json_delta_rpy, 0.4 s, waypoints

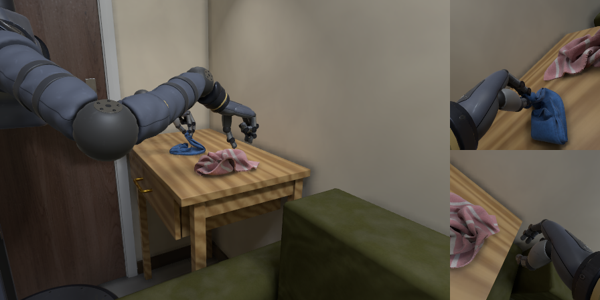R 609 -237 933, 21 3 -98, 97 14 21, 35, tips 15 22 124, 24 72 125, 6 71 125, -10 40 66, -21 39 60. L 582 156 875, 38 -9 -92, -90 22 -39, 0, tips 15 -39 125, 27 -49 125, 8 -53 127, -10 -42 56, -22 -42 51. Base. Camera 218 -963 1144, 41 87 -28, 91 -42 0

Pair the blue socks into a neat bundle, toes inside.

{"right": {"position": {"x": 0.2, "y": -0.2, "z": -0.3}, "thumb": {"thumb_x": 0.1, "thumb_y": -0.3, "thumb_z": 0.2}, "index": {"index_x": 0.1, "index_y": -0.8, "index_z": 0.1}, "middle": {"middle_x": 0.0, "middle_y": -0.6, "middle_z": -0.4}, "ring": {"ring_x": -0.1, "ring_y": 0.2, "ring_z": -0.8}, "little": {"little_x": 0.2, "little_y": 0.0, "little_z": -0.1}}, "left": {"position": {"x": -39.0, "y": 0.7, "z": -24.7}, "rotation": {"roll": -2.2, "pitch": -8.0, "yaw": -8.2}, "thumb": {"thumb_x": 4.0, "thumb_y": -35.0, "thumb_z": -16.8}, "index": {"index_x": -7.5, "index_y": 13.1, "index_z": -6.2}, "middle": {"middle_x": -3.9, "middle_y": 19.2, "middle_z": -11.2}, "ring": {"ring_x": -0.1, "ring_y": -0.3, "ring_z": -0.1}, "little": {"little_x": 0.7, "little_y": 0.9, "little_z": 0.6}}, "base": {"forward": -0.1, "left": 0.0, "turn_left": 0.0}}
